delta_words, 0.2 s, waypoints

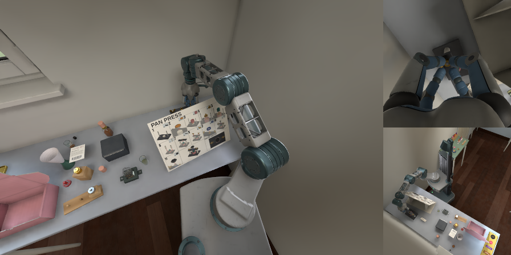R -8 626 640, 0 100 -1, -72 0 -69, 18, tips 0 -18 158, 19 0 157, 0 19 158, -18 0 157. Base. Head -6 54. Camera 1555, 0 81 58, 100 0 0

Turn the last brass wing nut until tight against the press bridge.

R down 10 cw 3t500500500i500500500m500500500r500500500 B500500500
